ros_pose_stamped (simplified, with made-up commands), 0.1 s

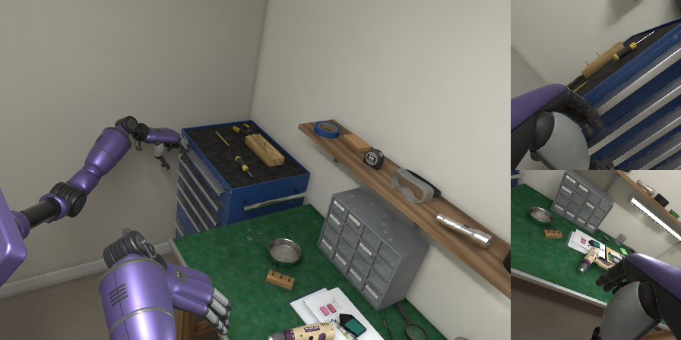R 656 94 259, 0 0 -100, 100 0 0, 168, tips 26 -19 216, 37 182 218, 7 183 219, -22 184 213, -49 181 180. L 727 1203 91, 33 9 -94, -90 -27 -34, 68, tips 26 -35 218, 42 -129 219, 11 -128 219, -17 -70 116, -38 -68 104. Camera 525 -687 1290, 27 80 -53, 96 -23 14
right_pose: {position: {x: 0.6562, y: 0.0941, z: 0.2594}, orientation: {x: 0.707, y: 0.707, z: 0.000, w: 0.000}}
right_gripper: {position: 0.1680}
right_thumb: {thumb_x: 0.0262, thumb_y: -0.0185, thumb_z: 0.2162}
right_index: {index_x: 0.0369, index_y: 0.1823, index_z: 0.2183}
right_middle: {middle_x: 0.0069, middle_y: 0.1831, middle_z: 0.2193}
right_ring: {ring_x: -0.0219, ring_y: 0.1838, ring_z: 0.2128}
right_little: {little_x: -0.0491, little_y: 0.1807, little_z: 0.1800}
left_pose: {position: {x: 0.7267, y: 1.2032, z: 0.0913}, orientation: {x: -0.791, y: 0.587, z: -0.105, w: 0.137}}
left_gripper: {position: 0.0676}
left_thumb: {thumb_x: 0.0260, thumb_y: -0.0346, thumb_z: 0.2177}
left_index: {index_x: 0.0418, index_y: -0.1286, index_z: 0.2191}
left_middle: {middle_x: 0.0114, middle_y: -0.1283, middle_z: 0.2190}
left_ring: {ring_x: -0.0174, ring_y: -0.0703, ring_z: 0.1155}
left_little: {little_x: -0.0376, little_y: -0.0679, little_z: 0.1042}

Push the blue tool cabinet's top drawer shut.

right_pose: {position: {x: 0.6562, y: 0.0942, z: 0.2594}, orientation: {x: 0.707, y: 0.707, z: 0.000, w: 0.000}}
left_pose: {position: {x: 0.7324, y: 1.2055, z: 0.0911}, orientation: {x: -0.791, y: 0.586, z: -0.105, w: 0.140}}
left_gripper: {position: 0.0680}
left_thumb: {thumb_x: 0.0258, thumb_y: -0.0342, thumb_z: 0.2176}
left_index: {index_x: 0.0418, index_y: -0.1294, index_z: 0.2190}
left_middle: {middle_x: 0.0112, middle_y: -0.1291, middle_z: 0.2192}
left_ring: {ring_x: -0.0179, ring_y: -0.0707, ring_z: 0.1146}
left_little: {little_x: -0.0372, little_y: -0.0679, little_z: 0.1043}
